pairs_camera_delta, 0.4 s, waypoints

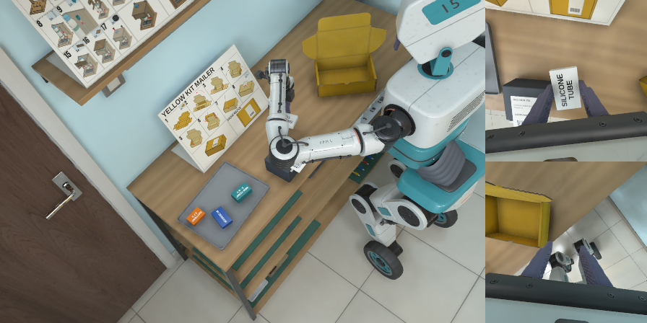R 621 -440 1638, -2 54 84, 100 2 1, 59. L 154 -163 1616, 14 54 83, 42 -79 44, 53. Base. Camera 1400, -15 -54 -83

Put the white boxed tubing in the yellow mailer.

R: rotation rx=+0.0 ry=+0.0 rz=+0.0 | L: position x=+115 y=-81 z=+45 rotation rx=-1.4 ry=-4.4 rz=-8.0 grip=-3 | base forward=+0 left=+0 turn_left=+0.0
